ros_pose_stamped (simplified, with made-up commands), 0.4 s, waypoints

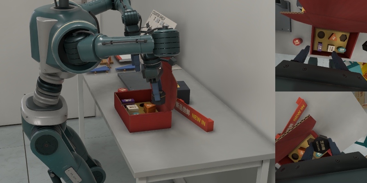R 365 -143 940, 18 -10 -98, -47 -88 1, 46. L 333 87 991, 12 -1 -99, -8 -100 0, 74. Base. Camera -152 -1730 1594, 25 90 -36, 97 -26 1
right_pose: {position: {x: 0.3647, y: -0.1426, z: 0.9400}, orientation: {x: 0.965, y: -0.241, z: 0.099, w: 0.028}}
right_gripper: {position: 0.0459}
left_pose: {position: {x: 0.3332, y: 0.0868, z: 0.9911}, orientation: {x: 0.998, y: -0.038, z: 0.058, w: 0.004}}
left_gripper: {position: 0.0740}
base: {forward: 0.0000, left: 0.0000, turn_left: 0.000}

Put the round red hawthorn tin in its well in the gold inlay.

right_pose: {position: {x: 0.3793, y: -0.0718, z: 0.8887}, orientation: {x: 0.963, y: -0.249, z: 0.099, w: 0.027}}
right_gripper: {position: 0.0431}
left_pose: {position: {x: 0.3362, y: 0.1478, z: 0.9684}, orientation: {x: 0.977, y: 0.198, z: 0.074, w: -0.015}}
base: {forward: -0.0003, left: 0.0001, turn_left: 0.000}
